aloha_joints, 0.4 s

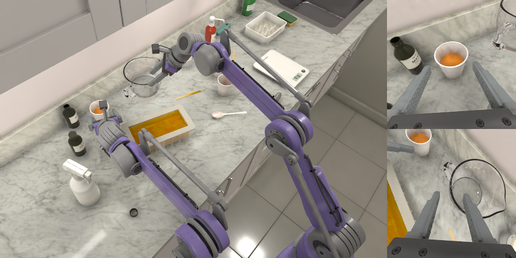R joints 15 45 80 27 57 118, 752 -295 155, 55 22 -81, 57 -80 17, 44. L joints -14 52 99 23 29 150, 818 -86 79, 75 -40 -53, -48 -88 0, 80. Torso joints 310. Camera 179 302 965, 31 -50 -81, -80 -60 6
[-0.247, 0.914, 1.725, 0.406, 0.513, 2.624, 1.00, 0.264, 0.779, 1.392, 0.464, 0.988, 2.051, 0.55, 0.310]

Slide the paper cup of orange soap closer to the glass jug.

[-0.259, 1.094, 1.607, 0.387, 0.506, 2.646, 1.00, 0.264, 0.779, 1.392, 0.464, 0.988, 2.051, 0.55, 0.310]
